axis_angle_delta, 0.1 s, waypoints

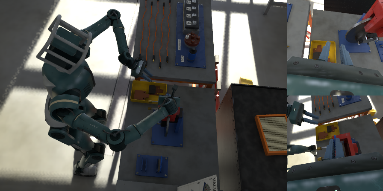R 570 -93 364, 8 73 -68, 99 -11 0, 5. L 486 126 241, 75 -23 -62, -30 -95 0, 28. Base. Camera 346 -984 1742, 5 54 -84, 100 -2 5

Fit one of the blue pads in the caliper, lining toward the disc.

right position: -0.2 0.0 -1.7; rotation: 0.13 -0.61 0.78 0.4; gripper: 0.0
left position: 0.1 0.0 0.0; rotation: -0.05 0.97 0.25 0.7
base: 0.0 0.0 0.0
